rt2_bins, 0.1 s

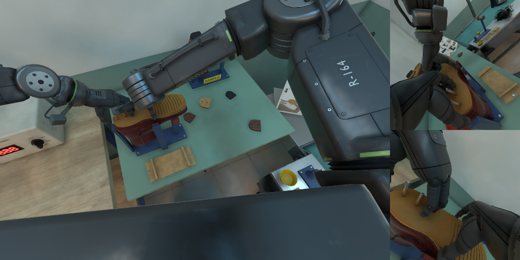R 461 109 234, 3 -3 -100, 97 23 2, 49, tips 13 -3 104, 13 79 106, 5 38 53, -8 36 47, -19 35 43. L 422 208 242, 0 0 -100, -31 95 0, 66, tips 13 0 105, 18 -79 105, 4 -78 105, -10 -79 102, -23 -80 90. Base. Head -5 61. Camera 120 -4 662, 48 -5 -87, -10 -100 0

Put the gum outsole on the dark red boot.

0 128 128 128 128 128 128 96 128 127 128 128 129 128 128 128 128 128 128 128 128 128 128 128 128 128 128 128 128 45 128 128 128 128 128 128 128 128 128 128 128 128 128 128 128 128 128 128 128 128
